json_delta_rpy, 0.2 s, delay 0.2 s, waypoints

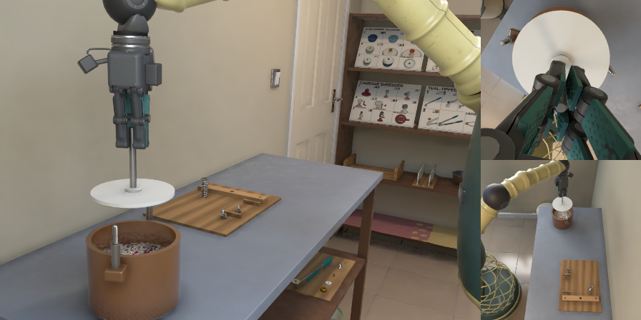R 770 284 315, 0 0 -100, 23 -97 0, 5. Base. Camera 338 980 484, 31 -92 -24, -94 -33 4

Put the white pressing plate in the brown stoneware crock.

{"arm": {"position": {"x": 0.2, "y": -1.1, "z": -7.2}, "rotation": {"roll": 0.5, "pitch": -0.1, "yaw": -0.5}, "grip": 0.00}, "base": {"forward": 0.2, "left": 0.0, "turn_left": 0.0}}
